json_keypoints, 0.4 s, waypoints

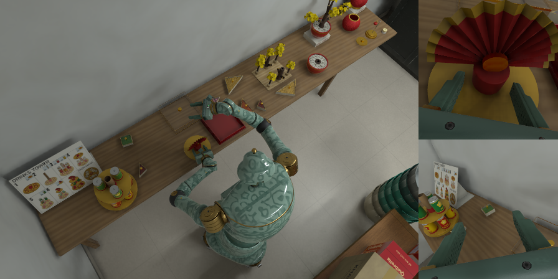R 632 -18 393, 60 71 -37, 76 -65 -1, 70. L 543 -7 32, 82 -16 -55, -20 -98 0, 67. Base. Camera -114 470 1942, 32 -27 -91, -59 -81 4
{"right": {"points": [559.7, -102.9, 437.1, 597.5, 11.4, 393.3, 665.8, -46.6, 392.5]}, "left": {"points": [444.7, 12.4, 98.1, 534.0, -50.0, 31.4, 551.4, 35.5, 31.9]}, "base": [0.0, 0.0, 0.000]}

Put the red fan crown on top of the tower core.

{"right": {"points": [559.6, -102.9, 437.2, 597.3, 11.4, 393.5, 665.6, -46.5, 392.8]}, "left": {"points": [467.4, 8.0, 91.2, 556.6, -54.5, 24.7, 574.1, 30.9, 24.9]}, "base": [0.2, 0.0, 0.000]}
